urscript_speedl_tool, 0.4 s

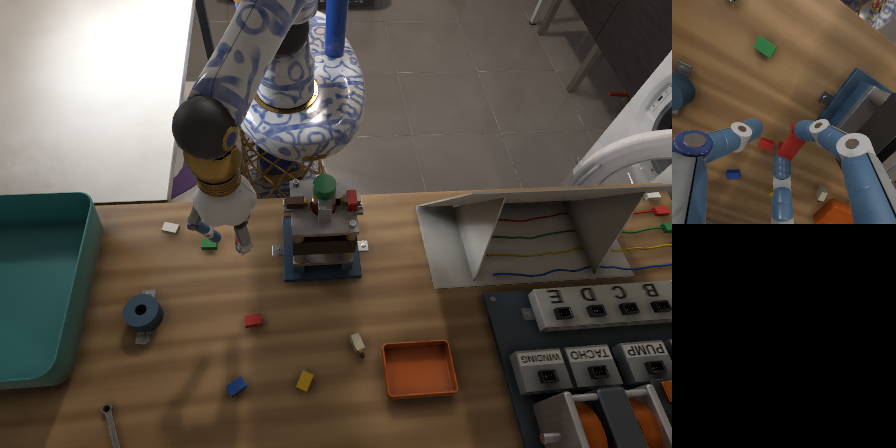R -131 646 369, 0 100 0, 100 0 10, 33, tips 0 -31 147, 19 9 148, -20 9 149. Camera 789, 5 85 52, 100 -6 0

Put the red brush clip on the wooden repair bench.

speedl(in_tool([0.001, -0.002, 0.146, 0.00, 0.00, 0.00]), a=5)
rq_move(221)
set_thumb([0.000, 0.000, 0.000])
set_index([0.000, 0.000, 0.000])
set_middle([0.000, 0.000, 0.000])
